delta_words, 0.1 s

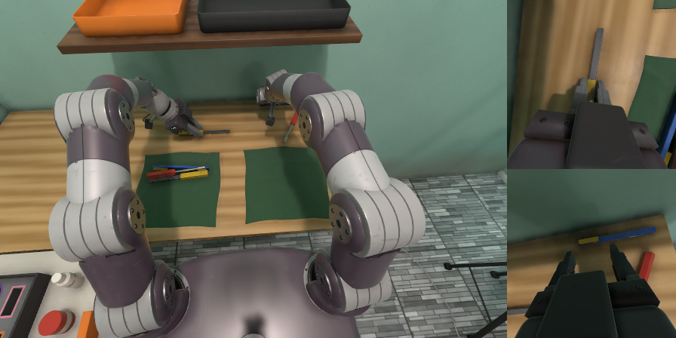R 58 538 661, -5 76 65, 100 1 7, 67. L -196 572 546, 46 86 21, 6 21 -98, 18. Base. Head -6 56. Camera 1355, 0 83 56, 100 0 0

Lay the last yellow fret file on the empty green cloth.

R right 0 L right 1 up 6 near 7 tipaway 0 close 7 B500500500 E501500
